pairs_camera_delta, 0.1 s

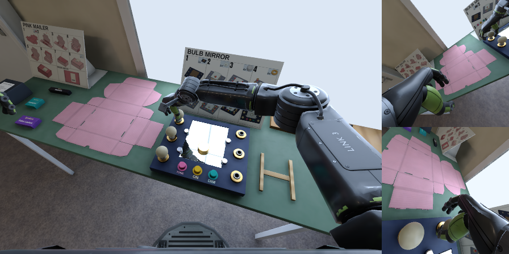R -81 -48 704, 0 63 78, -67 -58 46, 47, tips 15 15 125, 24 77 125, 6 77 125, -10 40 66, -22 39 59. L -482 -20 399, 1 61 79, -19 78 -60, 45, tips 15 -16 125, 24 -77 125, 6 -77 125, -10 -40 66, -22 -39 59. Base. Head 0 52. Camera 612, 0 -62 -79

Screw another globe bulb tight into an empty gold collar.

R: position x=+17 y=+13 z=-10 rotation rx=+0.1 ry=+0.0 rz=+0.1 grip=-2 thumb thumb_x=+0 thumb_y=+2 thumb_z=+0 middle middle_x=+0 middle_y=-1 middle_z=+0 ring ring_x=+0 ring_y=+0 ring_z=+0 little little_x=+0 little_y=+0 little_z=+0 | L: position x=+2 y=+0 z=-1 grip=-1 thumb thumb_x=+0 thumb_y=+0 thumb_z=+0 index index_x=+0 index_y=+0 index_z=+0 middle middle_x=+0 middle_y=+1 middle_z=+0 ring ring_x=+0 ring_y=+0 ring_z=+0 little little_x=+0 little_y=+0 little_z=+0 | base forward=+0 left=+0 turn_left=+0.0 | head pan=+0.1 tilt=+0.0
